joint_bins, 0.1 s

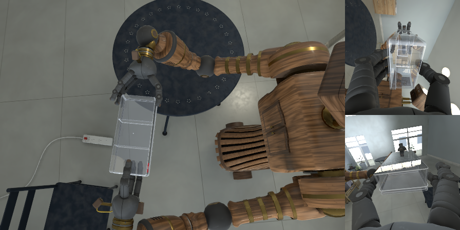R joints 53 15 87 97 -85 55, 647 -112 1242, 17 98 0, 98 -17 -8, 104, tips 0 -64 145, 23 78 145, 0 58 147, -23 78 145. L joints 71 8 50 101 -104 121, 682 93 1235, -18 -98 -1, 0 -1 100, 50, tips 0 37 145, 23 -30 147, 0 -30 146, -23 -30 147. Torso joints 668. Camera 554 117 1919, -2 -24 -97, -100 9 0

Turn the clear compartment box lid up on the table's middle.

128 128 128 128 128 128 181 128 128 128 128 128 128 128 128 128 128 128 128 128 128 128 128 128 128 70 128 128 128 128 128 128 128 128 128 128 128 128 128
